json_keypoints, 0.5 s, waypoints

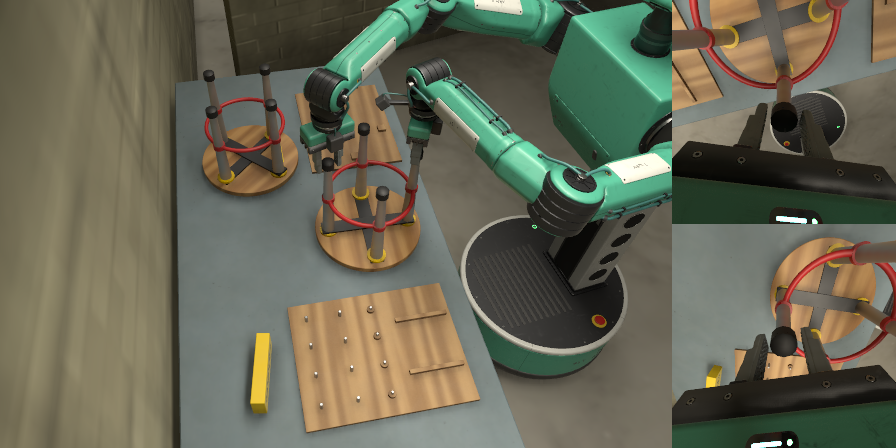R 766 -68 261, 0 0 -100, -98 -19 1, 39. L 559 -38 262, -1 0 -100, -55 -84 0, 39. Base. Camera 1021 787 1172, -19 -59 -79, -95 30 0
{"right": {"points": [766.8, -67.4, 380.8, 795.3, -62.2, 260.7, 737.1, -73.4, 261.0]}, "left": {"points": [559.2, -38.1, 381.9, 542.5, -62.5, 261.9, 574.6, -13.2, 261.9]}, "base": [0.0, 0.0, 0.000]}

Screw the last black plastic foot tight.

{"right": {"points": [766.9, -68.4, 380.5, 777.4, -40.8, 260.5, 756.0, -96.1, 260.5]}, "left": {"points": [558.5, -38.0, 382.1, 573.0, -63.7, 262.1, 543.7, -12.8, 262.0]}}
